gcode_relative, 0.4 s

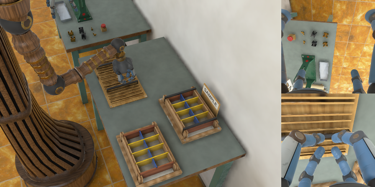R 573 -64 88, 14 0 -99, 72 -69 10, 29, tips 0 -24 179, 24 0 179, 0 24 179, -25 0 178. L 324 559 281, 8 -1 -100, -65 -76 -4, 195, tips 0 110 179, 110 0 179, 0 -110 179, -110 0 179. Base. Camera 183 -1350 1487, 23 61 -76, 94 -35 0

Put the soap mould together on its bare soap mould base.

T1 G91 G1 X0.7 Y-0.2 Z-28.9 A0.0 B0.0 C0.0 S28.5
